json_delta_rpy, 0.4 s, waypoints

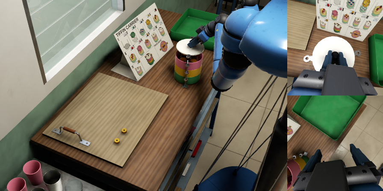R 548 -386 1077, 40 -15 -91, -34 -94 0, 94. L 561 -72 1083, 58 27 -77, 42 -91 0, 23. Base. Camera -475 1077 2122, 57 -46 -68, -62 -78 0

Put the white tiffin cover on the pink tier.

{"right": {"position": {"x": -0.2, "y": 0.1, "z": 0.1}}, "left": {"position": {"x": 0.2, "y": -0.3, "z": -4.5}, "rotation": {"roll": 0.0, "pitch": -0.1, "yaw": 0.0}, "grip": 0.14}, "base": {"forward": 0.0, "left": -0.1, "turn_left": 0.0}}
